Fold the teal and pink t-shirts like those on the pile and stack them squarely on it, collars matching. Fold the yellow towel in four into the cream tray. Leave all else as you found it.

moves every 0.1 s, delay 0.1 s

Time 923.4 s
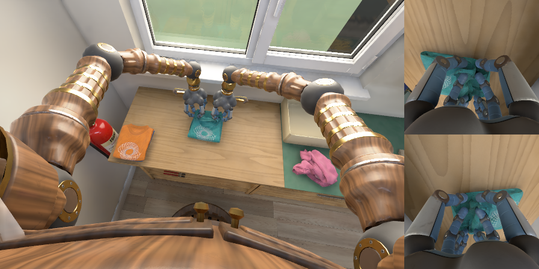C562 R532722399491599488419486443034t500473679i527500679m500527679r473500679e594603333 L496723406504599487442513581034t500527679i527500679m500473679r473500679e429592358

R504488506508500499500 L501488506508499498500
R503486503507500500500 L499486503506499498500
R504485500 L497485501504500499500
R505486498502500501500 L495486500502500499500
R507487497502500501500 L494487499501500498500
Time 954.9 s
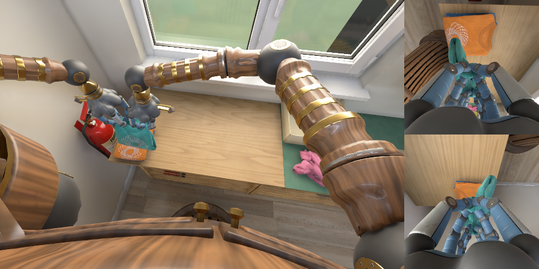C562 R443676357484599502422489439011t500490679i513503680m500520676r484503678e555581343 L412675360515599498440511580010t500510678i512498680m499481675r484497678e348541298

R501499499 L501499498
hold
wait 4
R501499498
hold
hold
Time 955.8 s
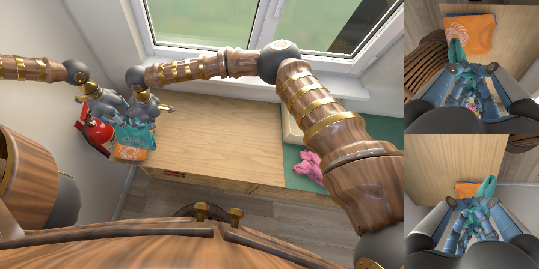C562 R443676357484599502422489439011t500490679i513503680m500520676r484503678e555581343 L413675360515599498440511579010t500510678i512498680m499481675r484497678e348541298

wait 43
R496500497 L497499497500499500500
R491501495 L491500495
R487502493500499499500 L486502493
R484504492 L484504492
R482506492 L482507491500499500500
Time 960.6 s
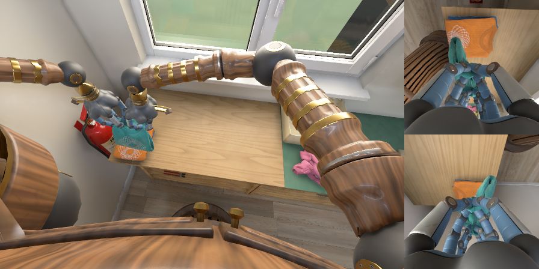C562 R438677355485599502422489438011t500490679i513503680m500520676r484503678e549583342 L408676358515599498440511579009t500510678i512498680m499481675r484497678e345542294

R482508492501499501500 L482509491
R484510492e480506495 L484510491e496507492
R486512492e480506494 L486512490e497507493
R487515491500499500500e481509493 L487515491500499501500
R489518491 L488517491
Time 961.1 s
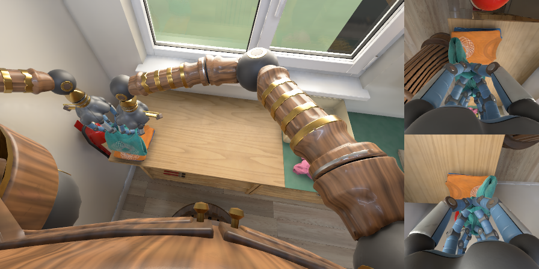C562 R429682352485599502423489438011t500490679i513503680m500520676r484503678e541585340 L399681354516599498439511578010t500510678i512498680m499481675r484497678e344544289

R491518493 L491517493
R495516496 L495516495
R498513497 L498513497
R501509498 L500510498
R501505498 L501505498
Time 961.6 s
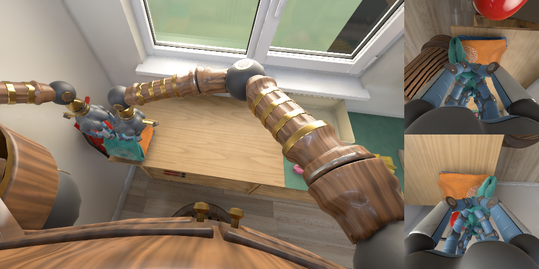C562 R425691349485599502423490437011t500490679i513503680m500520676r484503678e535591337 L395690351515599498438511578010t500510678i512498680m499481675r484497678e342551287

hold
hold
hold
hold
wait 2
R502500502500500502500 L502500502501500501500
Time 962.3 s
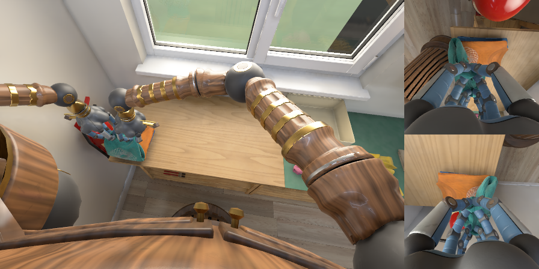C562 R425693349485599502423489437011t500490679i513503680m500520676r484503678e535592337 L394692351515599498438511578010t500510678i512498680m499481675r484497678e342552287

R503502505501500503500 L503502505501500502500e500511503
R504504508501500503500 L503505508501500504500e500519504
R503506510501500504500 L503507510502500505500e503517510
R503508511502500506500e509508500 L503508512502500506500e506512517
R504509512502501506500e508506500 L504508512502500507500e505517515
